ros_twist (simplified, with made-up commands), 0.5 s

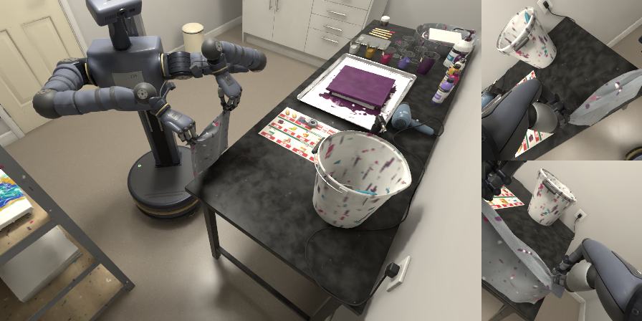R 469 262 223, 13 21 -97, 54 80 25, 0, tips 14 37 126, 24 48 125, 6 51 126, -10 42 58, -22 41 52. L 336 398 252, -8 -11 -99, -73 -67 13, 0, tips 15 -39 124, 21 -48 125, 4 -48 126, -13 -47 122, -28 -49 109. Camera 1177 351 898, -66 8 -75, 12 99 0

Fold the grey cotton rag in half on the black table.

right_twist: {linear: {x: 0.000, y: 0.000, z: 0.000}, angular: {x: 0.00, y: 0.00, z: 0.00}}
right_gripper: {position: 0.000}
right_thumb: {thumb_x: 0.000, thumb_y: 0.000, thumb_z: 0.000}
right_index: {index_x: 0.000, index_y: 0.000, index_z: 0.000}
right_middle: {middle_x: 0.000, middle_y: 0.000, middle_z: 0.000}
right_ring: {ring_x: 0.000, ring_y: 0.000, ring_z: 0.000}
right_little: {little_x: 0.000, little_y: 0.000, little_z: 0.000}
left_twist: {linear: {x: 0.000, y: 0.000, z: 0.000}, angular: {x: 0.00, y: 0.00, z: 0.00}}
left_gripper: {position: 0.000}
left_thumb: {thumb_x: 0.000, thumb_y: 0.000, thumb_z: 0.000}
left_index: {index_x: 0.000, index_y: 0.000, index_z: 0.000}
left_middle: {middle_x: 0.000, middle_y: 0.000, middle_z: 0.000}
left_ring: {ring_x: 0.000, ring_y: 0.000, ring_z: 0.000}
left_little: {little_x: 0.000, little_y: 0.000, little_z: 0.000}
